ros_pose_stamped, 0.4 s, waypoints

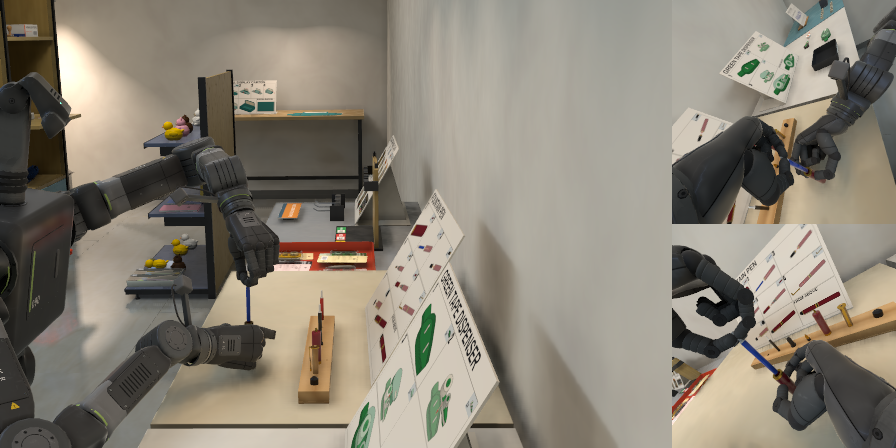R 471 27 51, 5 95 -29, 100 -7 -3, 2, tips 18 34 106, 19 58 107, 7 45 63, -10 43 56, -22 41 51. L 474 14 143, 6 -9 -99, -53 84 -11, 0, tips 17 -37 106, 19 -52 108, 6 -44 66, -10 -42 59, -21 -40 54. Base. Camera 672 -1421 582, -3 98 -22, 100 3 -1
right_pose: {position: {x: 0.4707, y: 0.0273, z: 0.0508}, orientation: {x: -0.592, y: -0.544, z: -0.426, w: 0.414}}
right_gripper: {position: 0.0023}
right_thumb: {thumb_x: 0.0178, thumb_y: 0.0342, thumb_z: 0.1057}
right_index: {index_x: 0.0186, index_y: 0.0584, index_z: 0.1070}
right_middle: {middle_x: 0.0065, middle_y: 0.0446, middle_z: 0.0628}
right_ring: {ring_x: -0.0102, ring_y: 0.0431, ring_z: 0.0560}
right_little: {little_x: -0.0222, little_y: 0.0415, little_z: 0.0510}
left_pose: {position: {x: 0.4741, y: 0.0139, z: 0.1432}, orientation: {x: -0.277, y: 0.959, z: -0.052, w: 0.014}}
left_gripper: {position: 0.0000}
left_thumb: {thumb_x: 0.0175, thumb_y: -0.0370, thumb_z: 0.1058}
left_index: {index_x: 0.0195, index_y: -0.0516, index_z: 0.1079}
left_middle: {middle_x: 0.0064, middle_y: -0.0437, middle_z: 0.0660}
left_ring: {ring_x: -0.0096, ring_y: -0.0417, ring_z: 0.0593}
left_little: {little_x: -0.0215, little_y: -0.0402, little_z: 0.0539}
base: {forward: 0.0000, left: 0.0000, turn_left: 0.000}

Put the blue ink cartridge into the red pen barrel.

right_pose: {position: {x: 0.4708, y: 0.0268, z: 0.0468}, orientation: {x: -0.594, y: -0.543, z: -0.424, w: 0.414}}
right_gripper: {position: 0.0000}
right_thumb: {thumb_x: 0.0182, thumb_y: 0.0533, thumb_z: 0.0966}
right_index: {index_x: 0.0234, index_y: 0.0376, index_z: 0.0910}
right_middle: {middle_x: 0.0065, middle_y: 0.0447, middle_z: 0.0627}
right_ring: {ring_x: -0.0108, ring_y: 0.0425, ring_z: 0.0564}
right_little: {little_x: -0.0214, little_y: 0.0410, little_z: 0.0514}
left_pose: {position: {x: 0.4745, y: 0.0135, z: 0.1319}, orientation: {x: -0.277, y: 0.959, z: -0.052, w: 0.013}}
left_thumb: {thumb_x: 0.0182, thumb_y: -0.0406, thumb_z: 0.1041}
left_index: {index_x: 0.0199, index_y: -0.0487, index_z: 0.1063}
left_ring: {ring_x: -0.0097, ring_y: -0.0411, ring_z: 0.0599}
left_little: {little_x: -0.0210, little_y: -0.0402, little_z: 0.0547}
base: {forward: 0.0000, left: 0.0001, turn_left: 0.000}
